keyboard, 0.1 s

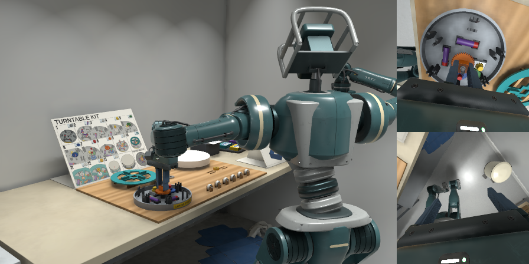R 598 268 1603, 0 100 -1, 97 0 25, 110. L -125 469 1313, 0 100 0, -77 0 64, 21. Base. Camera 531, 0 20 98, 100 -1 0

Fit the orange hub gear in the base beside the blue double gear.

L> f1 z15
